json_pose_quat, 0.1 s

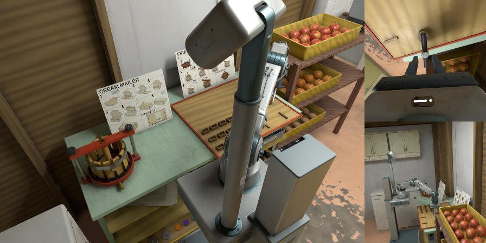R 466 -598 144, -4 -15 -99, 98 -21 -1, 38. Base. Camera -379 450 1005, 66 -33 -67, -49 -87 -5
{"arm": {"position": [0.466, -0.598, 0.144], "rotation": [0.047, 0.774, 0.628, -0.062], "gripper": 0.038}, "base": [0.000, 0.000, 0.000]}

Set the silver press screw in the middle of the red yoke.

{"arm": {"position": [0.466, -0.598, 0.139], "rotation": [0.047, 0.775, 0.627, -0.063]}}
